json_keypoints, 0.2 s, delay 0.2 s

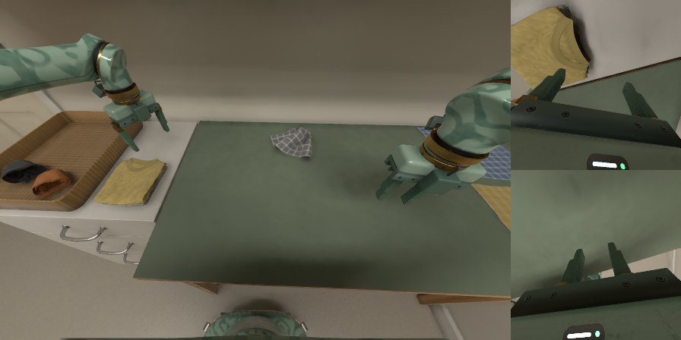R 388 -303 933, -1 1 -100, -21 -98 0, 42. L 612 324 914, -1 -1 -100, 84 -54 0, 100. Base. Head 0 50. Camera 194 -1 1253, 64 0 -77, 0 -100 0
{"right": {"points": [388.2, -303.4, 1053.4, 393.9, -272.4, 933.6, 381.2, -332.9, 933.3]}, "left": {"points": [612.8, 325.9, 1033.9, 662.7, 291.9, 914.0, 561.1, 356.3, 913.9]}, "base": [0.0, 0.0, 0.000], "head": [0.000, 0.874]}

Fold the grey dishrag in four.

{"right": {"points": [388.0, -302.4, 1053.8, 393.7, -271.6, 933.9, 381.0, -332.0, 933.6]}, "left": {"points": [612.6, 326.8, 1033.7, 662.5, 292.7, 913.9, 561.0, 357.1, 913.6]}, "base": [-0.8, -74.6, -0.047]}
